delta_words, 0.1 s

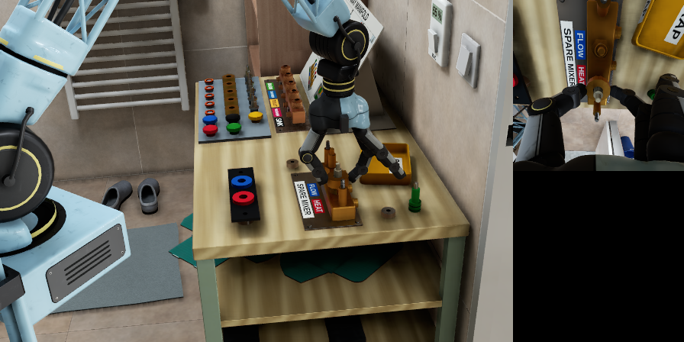R 128 646 1169, 0 100 1, 100 0 7, 38, tips 0 -32 175, 30 109 169, 0 29 177, -30 117 164. Camera 724, -3 47 88, 100 6 0

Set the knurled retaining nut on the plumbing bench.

R up 3 close 15t500515496i500500499m500479493r500492506
